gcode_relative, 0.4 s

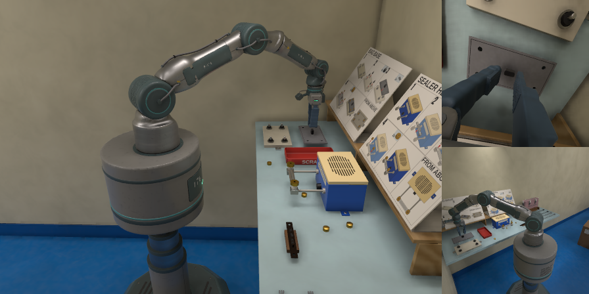R 547 514 65, 0 -1 -100, -17 99 -1, 28. Base. Camera 527 -956 644, -24 87 -43, 97 25 -5

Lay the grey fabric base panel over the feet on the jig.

G91 G1 X1.8 Y1.2 Z-16.1 A-0.1 B0.0 C0.5 S28.7
